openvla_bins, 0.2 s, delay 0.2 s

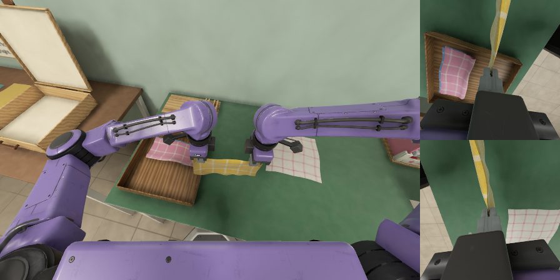R 152 76 539, 0 57 82, 7 -82 57, 2. L -31 65 546, -1 58 82, -7 81 -57, 2. Base. Head 0 55. Camera 683, 0 -57 -82

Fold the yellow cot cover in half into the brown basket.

128 128 128 128 128 128 10 128 128 128 128 128 128 10 128 128 128 128 128
